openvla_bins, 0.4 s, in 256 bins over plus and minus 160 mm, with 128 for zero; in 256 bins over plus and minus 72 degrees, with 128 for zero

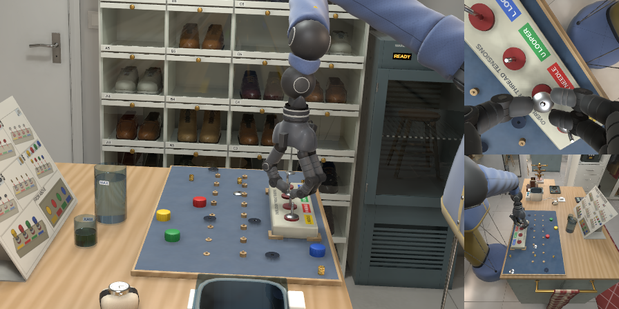R 137 90 1574, -4 96 29, 75 22 -63, 19, tips 0 -22 159, 15 20 160, -15 20 160. Camera 610, 4 -96 -29

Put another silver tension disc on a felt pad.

127 140 132 128 128 128 8 128 128 128 128 128 128 128 128 128
